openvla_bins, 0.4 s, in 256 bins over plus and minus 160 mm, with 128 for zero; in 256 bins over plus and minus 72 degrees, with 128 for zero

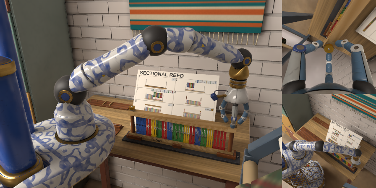R 362 108 964, 3 92 38, 35 -37 86, 40, tips 0 -28 146, 24 14 147, -24 14 147. Base. Camera 664, -3 -92 -39

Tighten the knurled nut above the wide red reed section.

128 128 128 126 46 95 72 128 128 128 128 128 128 128 128 128 128 128 128
